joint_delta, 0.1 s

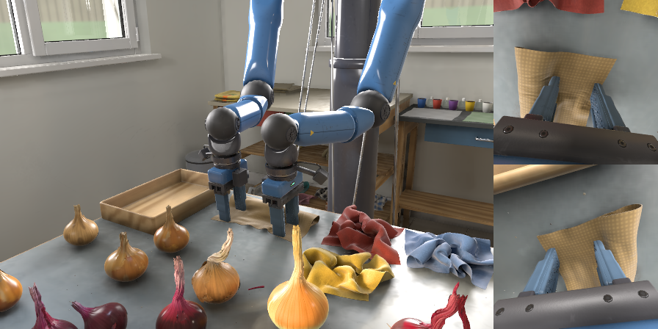R joints -21 22 73 2 -100 -68, 514 -36 16, -9 1 -100, -100 1 9, 52. L joints -12 18 79 1 -103 -77, 511 116 16, -10 0 -100, 100 0 -10, 46. Torso joints 656. Base. Camera 1262 589 452, -75 -58 -31, -60 80 -3

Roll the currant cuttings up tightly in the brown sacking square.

R502505483501507498501 L501502489500509500501
